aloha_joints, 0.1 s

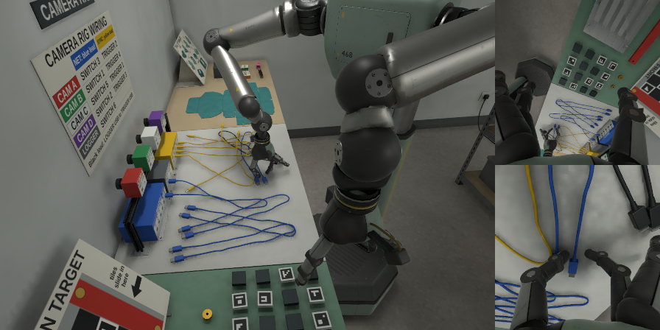R joints 71 54 -120 122 -53 -32 -17, 305 -254 21, 0 0 -100, -97 24 0, 22, tips 0 -21 145, 23 103 129, 0 19 146, -23 103 129. L joints 117 27 -130 72 -71 31 -67, 645 280 334, 1 0 -100, 94 -33 1, 126, tips 0 76 145, 23 -102 129, 0 -74 147, -23 -102 129. Torso joints 813. Base. Camera 949 408 791, -51 -60 -62, -73 68 -5
[2.045, 0.475, -2.272, 1.259, -1.239, 0.534, -1.176, 1.00, 0.000, 0.076, 0.145, 0.023, -0.102, 0.129, 0.000, -0.074, 0.147, -0.023, -0.102, 0.129, 1.236, 0.948, -2.101, 2.121, -0.928, -0.563, -0.295, 0.18, 0.000, -0.021, 0.145, 0.023, 0.103, 0.129, 0.000, 0.019, 0.146, -0.023, 0.103, 0.129, 0.813, 0.000, 0.000, 0.000]

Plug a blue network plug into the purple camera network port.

[2.046, 0.477, -2.271, 1.262, -1.239, 0.533, -1.175, 1.00, 0.000, 0.076, 0.145, 0.023, -0.102, 0.130, 0.000, -0.074, 0.147, -0.023, -0.102, 0.130, 1.236, 0.936, -2.097, 2.117, -0.933, -0.561, -0.294, 0.18, 0.000, -0.021, 0.145, 0.023, 0.103, 0.129, 0.000, 0.019, 0.146, -0.023, 0.103, 0.129, 0.813, 0.000, 0.000, 0.000]
